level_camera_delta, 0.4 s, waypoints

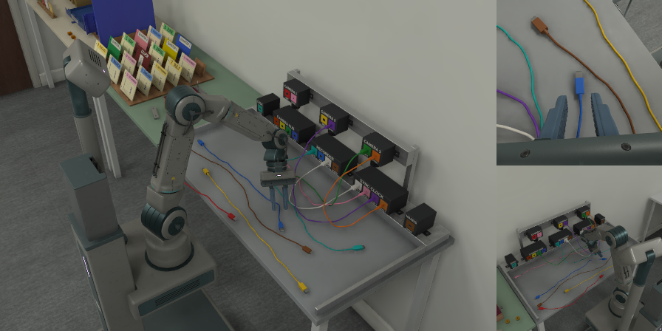R 79 1214 1333, 6 86 -51, -99 -1 -13, 28. Base. Camera 1279, -1 62 79, 100 2 0

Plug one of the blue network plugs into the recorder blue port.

R502551475500502500500 B500500500
